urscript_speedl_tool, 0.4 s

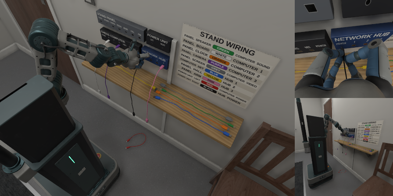R -37 766 859, 50 61 61, 23 59 -77, 8, tips 0 -13 158, 21 0 124, 0 13 160, -16 0 159. Base. Camera 1693, 0 80 61, 100 0 0

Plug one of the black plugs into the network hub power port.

speedl(in_tool([0.000, 0.000, 0.000, 0.00, 0.00, 0.00]), a=5)
rq_move(255)
set_thumb([0.000, 0.000, 0.000])
set_index([0.000, 0.000, 0.000])
set_middle([0.000, 0.000, 0.000])
set_ring([0.000, 0.000, 0.000])
set_base([0.000, 0.000, 0.000])
